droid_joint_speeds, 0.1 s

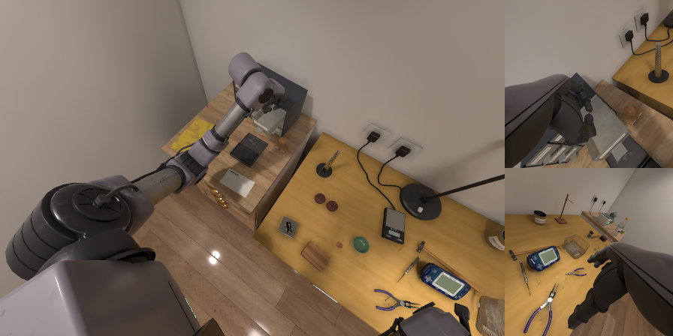R joints 10 6 118 -26 -98 48, 469 -383 960, 14 -3 -99, 55 -83 10, 96, tips 15 -12 123, 26 105 124, 5 106 125, -16 106 122, -40 102 103. L joints 27 25 106 25 -95 6, 565 389 1001, -2 0 -100, -100 2 2, 0, tips 15 -36 108, 22 -55 109, 5 -44 68, -12 -41 61, -27 -38 55. Torso joints 616. Base. Camera 199 48 1547, 27 34 -90, 78 -63 0

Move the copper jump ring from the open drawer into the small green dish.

[-0.01, 0.09, 0.01, 0.06, -0.02, 0.02, 0.00, 0.000, 0.000, 0.000, 0.000, 0.000, 0.000, 0.000, 0.000, 0.000, 0.000, 0.000, 0.000, 0.000, 0.000, 0.000, -0.02, -0.06, 0.02, -0.04, -0.01, 0.01, 1.00, 0.000, 0.000, 0.000, 0.000, 0.000, 0.000, 0.000, 0.000, 0.000, 0.000, 0.000, 0.000, 0.000, 0.000, 0.000, 0.000, -0.005, -0.041, -0.06]
